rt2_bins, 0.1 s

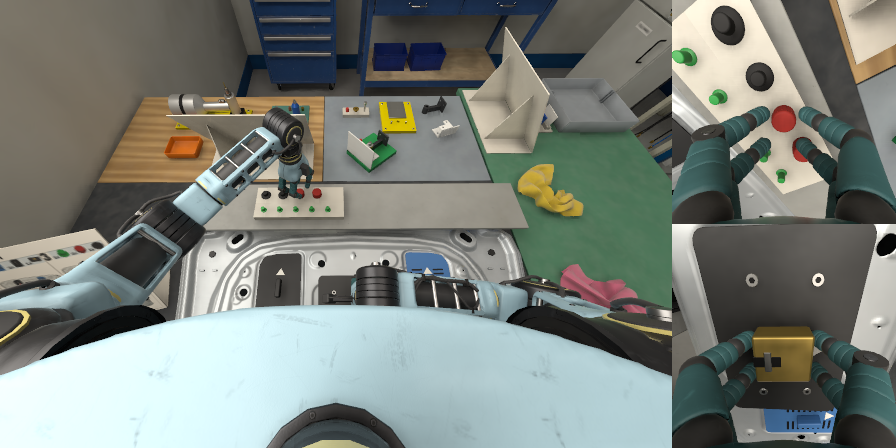R 176 -64 51, 1 0 -100, 100 1 1, 49, tips 19 -33 131, 19 32 131, -19 32 131, -19 -34 131. L 514 116 62, 0 1 -100, 87 -49 0, 27, tips 19 22 131, 19 -21 131, -19 -22 131, -19 21 131. Base. Head 0 64. Camera 115 0 634, 43 0 -90, 0 -100 0

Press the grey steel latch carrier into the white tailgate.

0 126 129 122 128 128 128 175 128 128 128 128 128 128 128 128 128 128 128 128 128 128 128 128 128 128 194 128 128 128 128 128 128 128 128 128 128 128 128 128 128 128 128 128
